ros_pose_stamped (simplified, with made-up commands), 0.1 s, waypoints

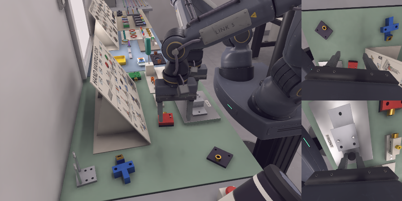R 327 -11 819, 0 0 -100, 99 -15 0, 24. L 458 243 907, 0 0 -100, 99 -12 0, 72. Base. Camera 587 753 1323, -10 -82 -56, -99 14 -4
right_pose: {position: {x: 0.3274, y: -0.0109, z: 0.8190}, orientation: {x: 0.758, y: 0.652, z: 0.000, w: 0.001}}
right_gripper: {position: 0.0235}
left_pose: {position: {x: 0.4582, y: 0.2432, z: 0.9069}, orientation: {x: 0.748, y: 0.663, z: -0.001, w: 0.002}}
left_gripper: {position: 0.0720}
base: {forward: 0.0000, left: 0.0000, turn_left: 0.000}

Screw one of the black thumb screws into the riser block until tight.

right_pose: {position: {x: 0.3272, y: -0.0107, z: 0.8188}, orientation: {x: 0.870, y: 0.494, z: -0.001, w: 0.001}}
right_gripper: {position: 0.0000}
left_pose: {position: {x: 0.4584, y: 0.2428, z: 0.9069}, orientation: {x: 0.748, y: 0.663, z: -0.003, w: 0.005}}
base: {forward: 0.0007, left: 0.0003, turn_left: 0.000}
